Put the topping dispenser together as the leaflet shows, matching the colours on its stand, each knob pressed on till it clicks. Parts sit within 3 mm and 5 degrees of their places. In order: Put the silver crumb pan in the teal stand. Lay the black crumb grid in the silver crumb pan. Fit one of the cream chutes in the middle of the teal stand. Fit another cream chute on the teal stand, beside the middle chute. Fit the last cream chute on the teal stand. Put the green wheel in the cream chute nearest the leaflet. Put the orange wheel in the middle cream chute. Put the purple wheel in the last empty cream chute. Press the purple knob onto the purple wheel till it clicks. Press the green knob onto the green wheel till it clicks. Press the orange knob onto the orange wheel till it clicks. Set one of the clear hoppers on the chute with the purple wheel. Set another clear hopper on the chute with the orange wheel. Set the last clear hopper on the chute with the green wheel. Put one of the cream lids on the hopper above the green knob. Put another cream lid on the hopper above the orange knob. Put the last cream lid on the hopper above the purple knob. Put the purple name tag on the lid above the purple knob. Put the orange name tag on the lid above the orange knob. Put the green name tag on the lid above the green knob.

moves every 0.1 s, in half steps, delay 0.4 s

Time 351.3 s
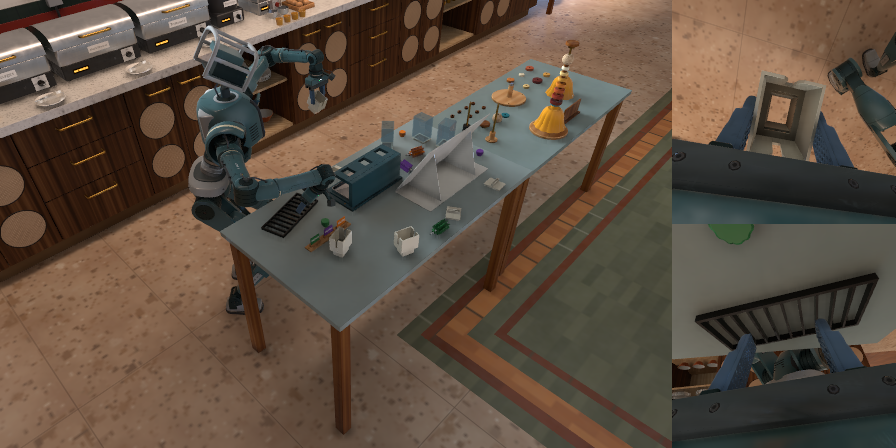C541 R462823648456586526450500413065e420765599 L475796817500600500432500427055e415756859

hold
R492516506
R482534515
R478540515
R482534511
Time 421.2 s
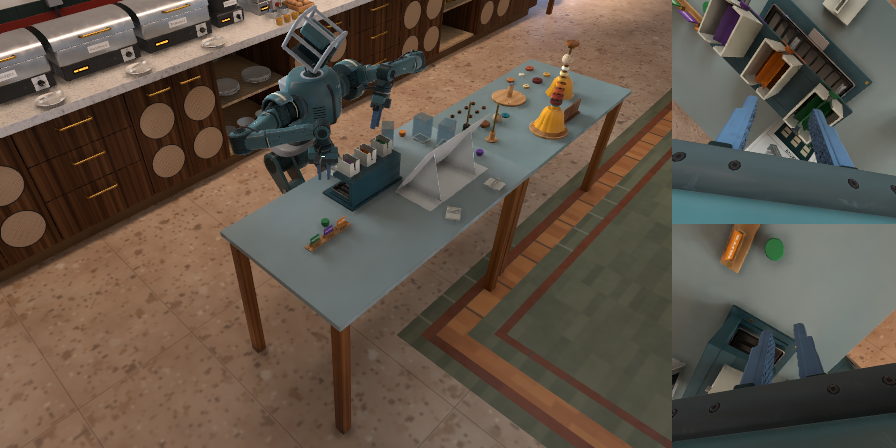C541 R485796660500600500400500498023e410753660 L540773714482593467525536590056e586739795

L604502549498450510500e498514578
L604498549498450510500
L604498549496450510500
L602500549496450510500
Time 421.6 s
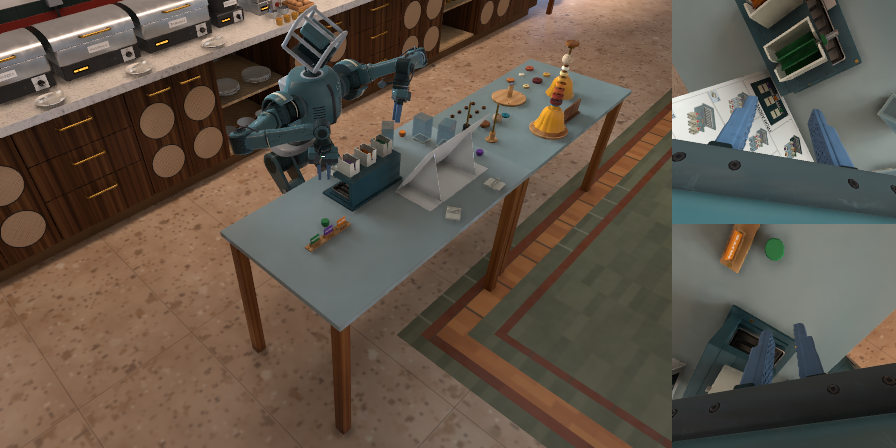C541 R485796660500600500400500498023e410753660 L563773726489592463490536593056e590744814

L602500551496450510500
L602500549494450512500e489512546
L604500549492450512500
L602498549492452512500
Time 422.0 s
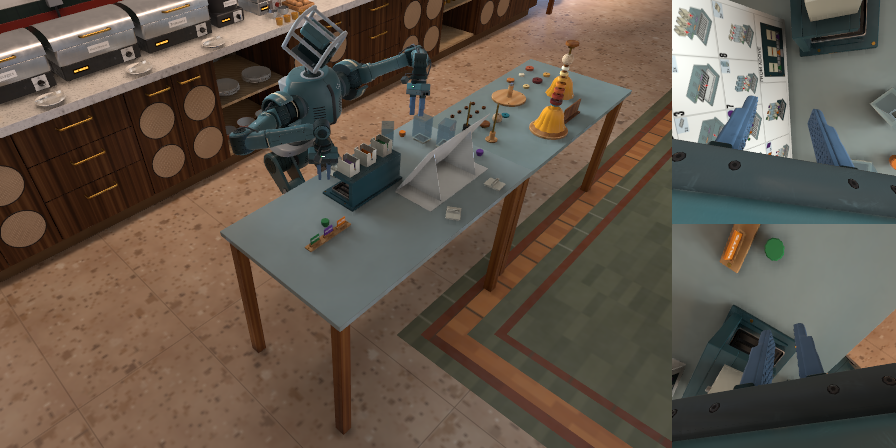C541 R485796660500600500400500498023e410753660 L585773737496591458453535581056e590748830

L602500551490452514500
L604502551490454514500
L606506551490454514500
L604514549488456514500e496506510
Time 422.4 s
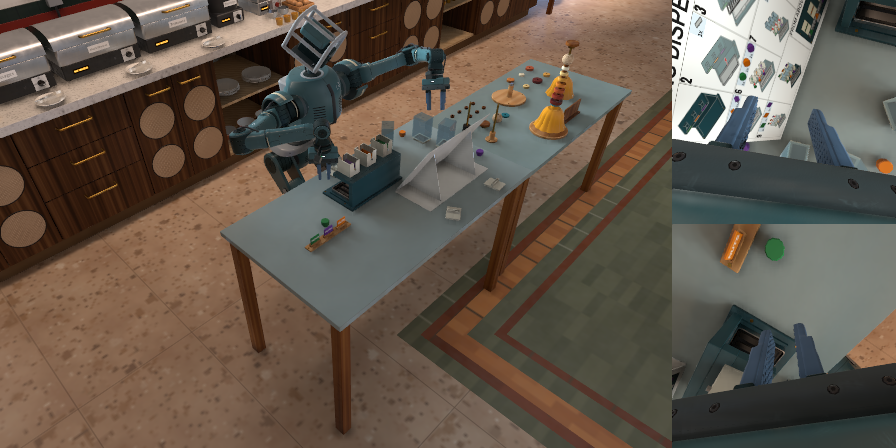C541 R485796660500600500400500498023e410753660 L607773748504589454424533556056e588752840

L604524551488456514500e498504506
L598538549488458512500
L589558543488460512500
L567582532488464512500
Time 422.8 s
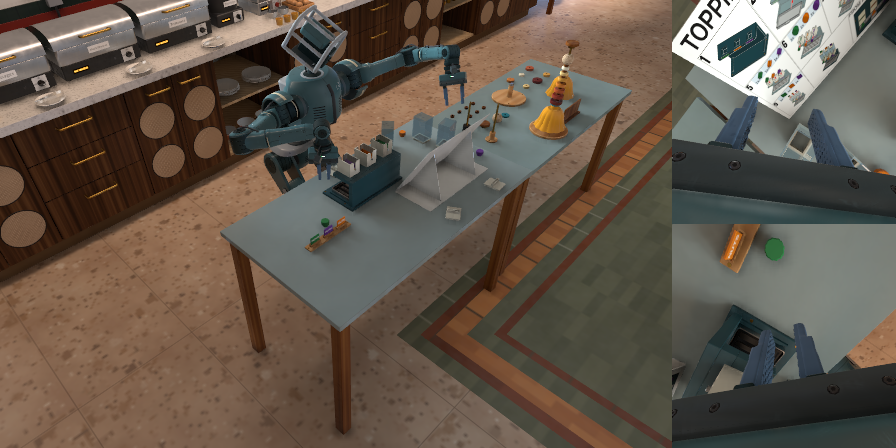C541 R485796660500600500400500498023e410753660 L630773759511586451406526524056e586755844

L545602521488466512500
L524616507488468510500
L510620494488472510500
L507614482490478510500e502524496
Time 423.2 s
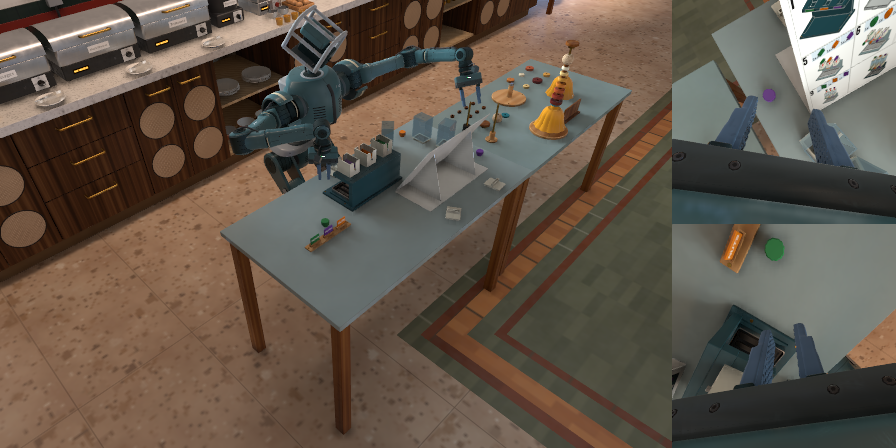C541 R485796660500600500400500498023e410753660 L651782770518583448402516491056e586757845

L511604476492482508500e511520480
L513582470494486504500e513516472
L511558472498492502500
L507528484
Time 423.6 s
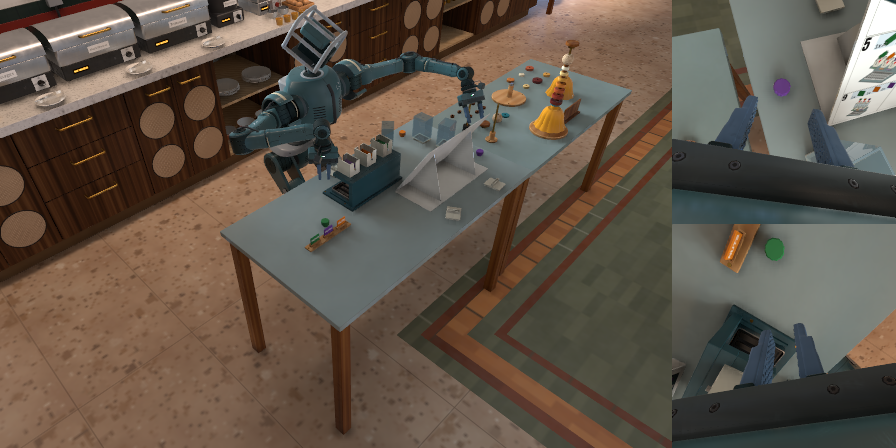C541 R485796660500600500400500498023e410753660 L657806772524580445406505467056e586765848

hold
hold
hold
L504512488
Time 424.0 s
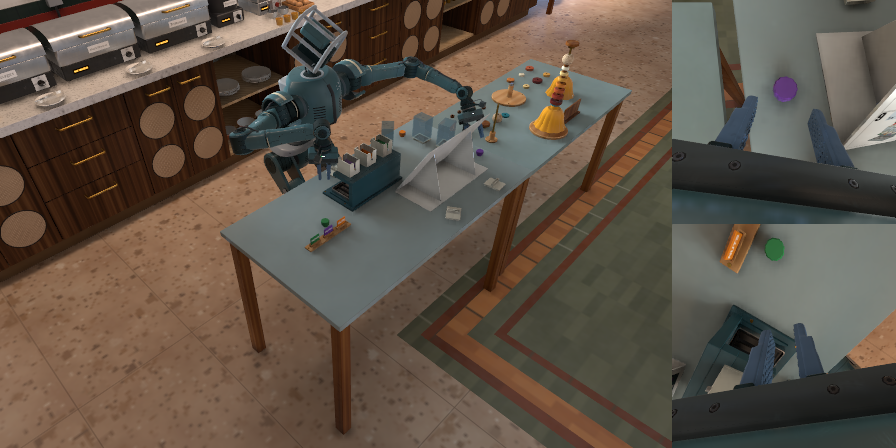C541 R485796660500600500400500498023e410753660 L660824766526579445410500457056e588768842

L507526476498500500500
L511538470
L513540472
L511534474
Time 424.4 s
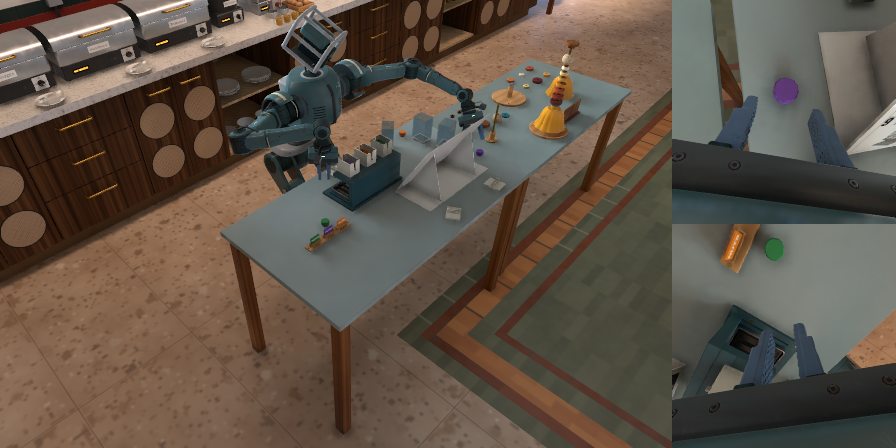C541 R485796660500600500400500498023e410753660 L660825765526579445410500457056e588769842

L507526480500500498500
L504514490
hold
hold
